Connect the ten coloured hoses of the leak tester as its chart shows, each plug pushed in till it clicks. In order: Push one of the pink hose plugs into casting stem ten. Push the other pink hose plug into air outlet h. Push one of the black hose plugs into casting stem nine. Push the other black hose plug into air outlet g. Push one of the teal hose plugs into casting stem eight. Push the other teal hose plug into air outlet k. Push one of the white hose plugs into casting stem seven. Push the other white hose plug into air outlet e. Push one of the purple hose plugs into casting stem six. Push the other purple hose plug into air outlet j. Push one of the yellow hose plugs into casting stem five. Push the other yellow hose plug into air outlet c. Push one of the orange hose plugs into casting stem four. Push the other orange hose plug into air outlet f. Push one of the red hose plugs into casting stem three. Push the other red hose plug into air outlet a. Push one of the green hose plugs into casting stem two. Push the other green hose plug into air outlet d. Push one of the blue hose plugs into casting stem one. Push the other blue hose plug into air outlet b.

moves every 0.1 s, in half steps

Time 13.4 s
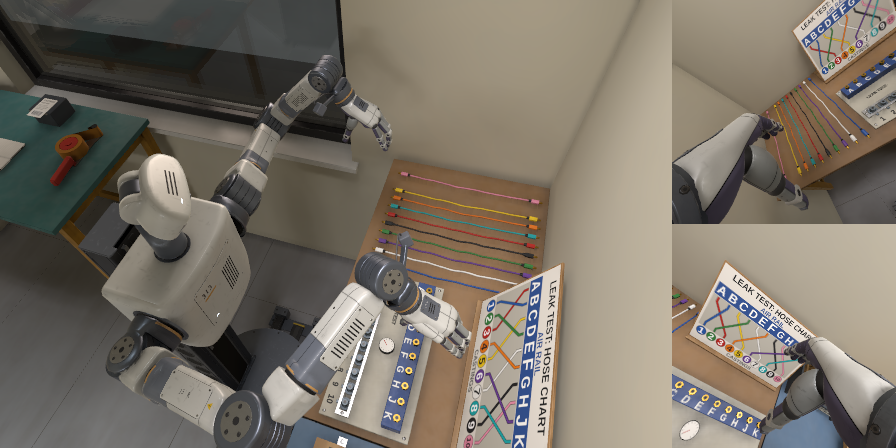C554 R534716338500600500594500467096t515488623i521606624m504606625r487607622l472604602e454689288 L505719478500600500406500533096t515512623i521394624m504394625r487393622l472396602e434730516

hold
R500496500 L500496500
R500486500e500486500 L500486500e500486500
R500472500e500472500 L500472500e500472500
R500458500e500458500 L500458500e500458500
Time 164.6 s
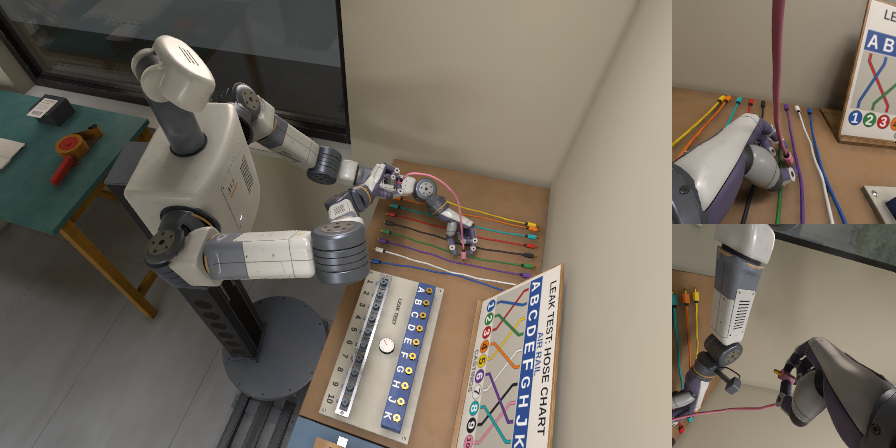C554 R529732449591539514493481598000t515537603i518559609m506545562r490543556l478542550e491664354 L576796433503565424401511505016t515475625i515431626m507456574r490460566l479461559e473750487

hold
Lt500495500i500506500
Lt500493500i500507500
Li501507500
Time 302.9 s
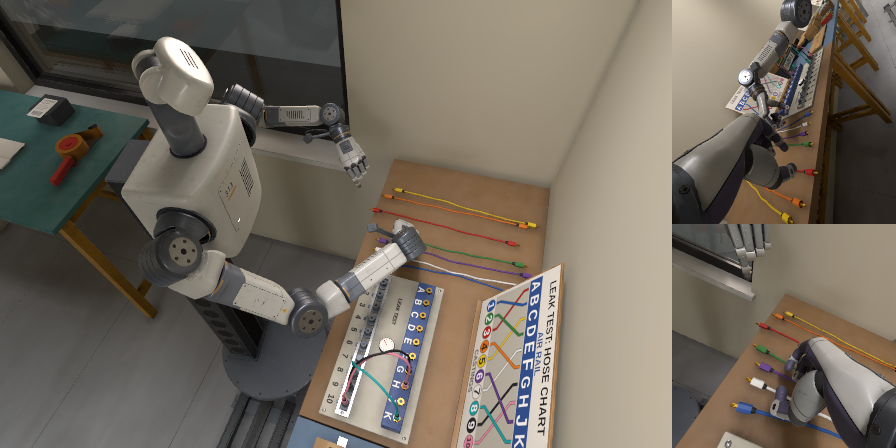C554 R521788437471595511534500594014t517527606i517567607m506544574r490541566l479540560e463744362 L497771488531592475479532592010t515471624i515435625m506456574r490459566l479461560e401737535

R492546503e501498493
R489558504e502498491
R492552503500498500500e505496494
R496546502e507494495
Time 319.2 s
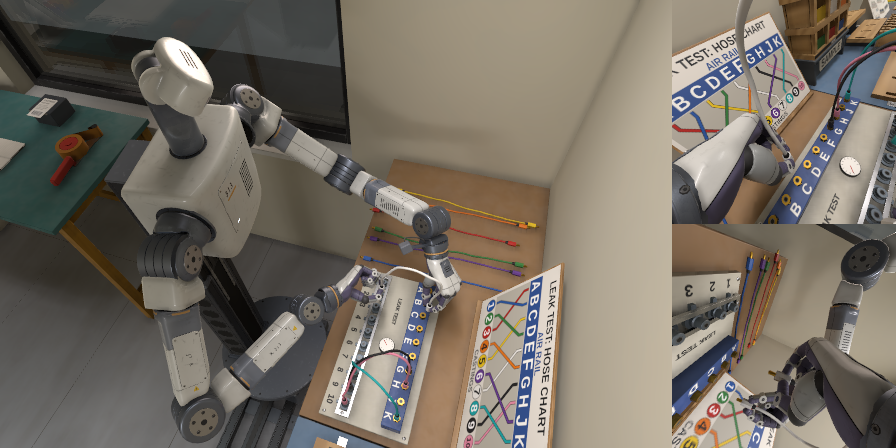C554 R513760384596527489512499599001t518535606i518557608m507545563r490543556l478542551e408744307 L541766374471593478439500580001t515464624i516440625m507455563r490458556l478458551e489739466

hold
hold
hold
B500500496
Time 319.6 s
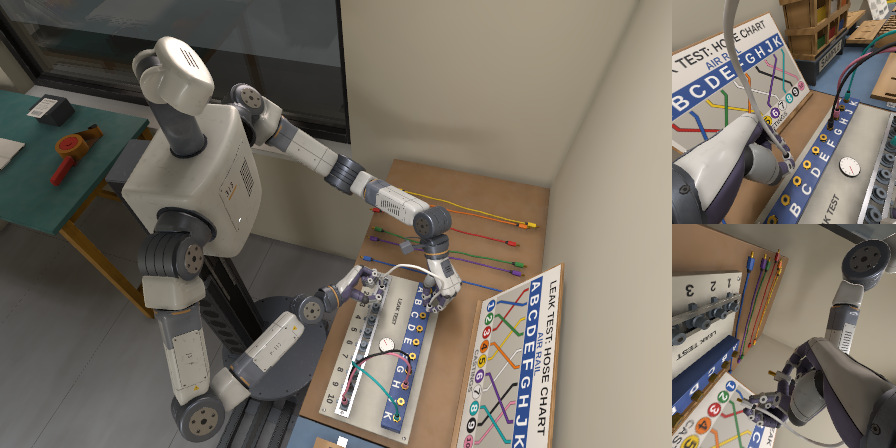C554 R513760384596527488512500599001t518535606i518557608m507545563r490543556l478542551e408744307 L541766374470593477440500580001t515464624i516440625m507455563r490458556l478458551e489738465

Lt504487496r499499500 B500500484
B500500469
B500500459
R500500497 B500500463
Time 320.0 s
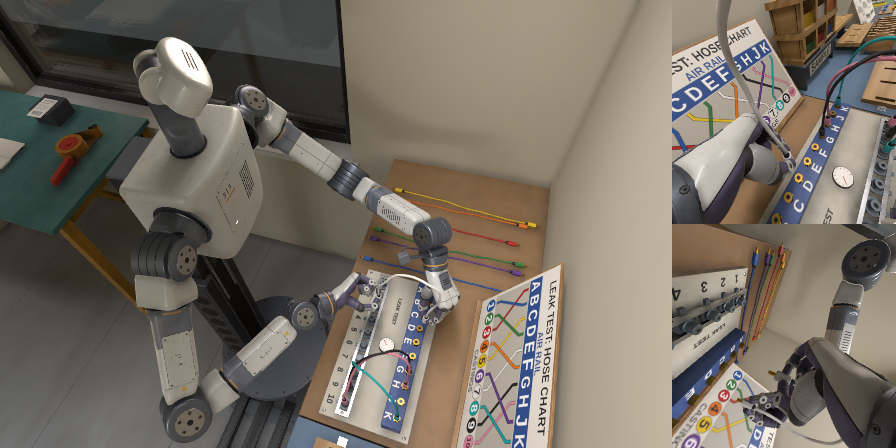C554 R510760376594527481520500598001t518535606i518557608m507545563r490543556l478542551e400744307 L537766364468593480446500584001t517464624i516440625m507455563r490457556l478458551e492738459

B500500479
hold
hold
hold
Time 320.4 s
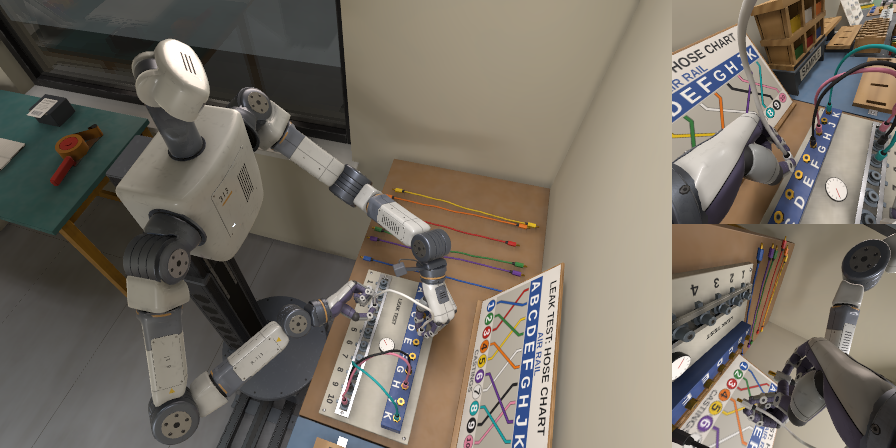C554 R508760372594527478523500597001t518535606i518557608m507545563r490543556l478542551e395744307 L535766359468593481449500586001t517464624i516440625m507455563r489457556l478458551e493738455

hold
hold
Lt501487496
hold
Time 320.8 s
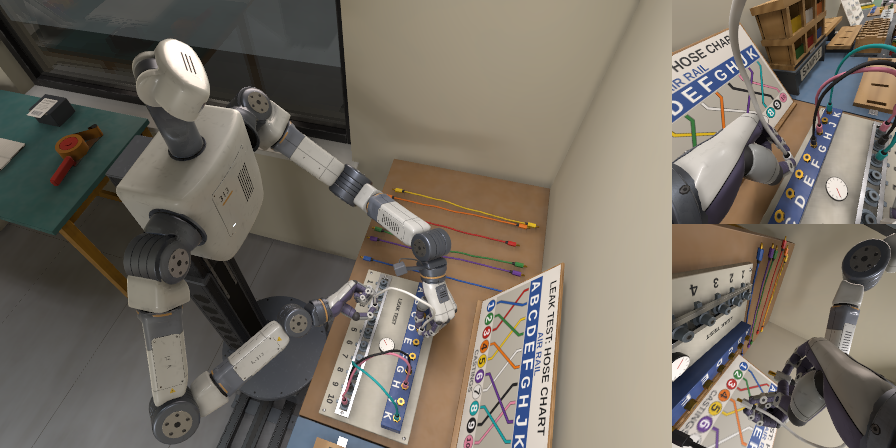C554 R508760372594527478523500597001t518535606i518557608m507545563r490543556l478542551e395744307 L535766359468593481449500586001t517464624i516440625m507455563r489457556l478458551e493738455

hold
hold
R486516477500516500500 L494510500
R470534455500532500500 L490522502
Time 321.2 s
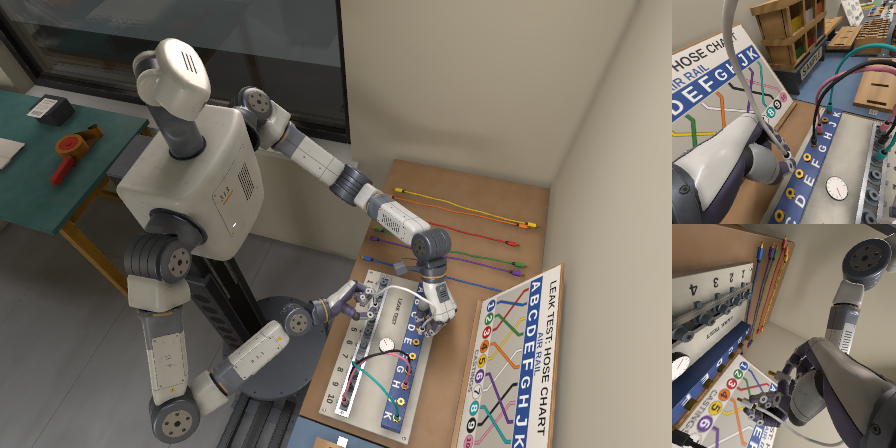C554 R508761371593527475526500597001t518535606i518558608m507545563r490543556l478542551e394745308 L535766359468593481449500586001t517464624i516440625m507455563r489457556l478458551e493739455

R460548443500542500500 L489530504
R459546440500544500500 L492528503
R462544443499542502500 L497526503
R467544447499538502500 L500524500
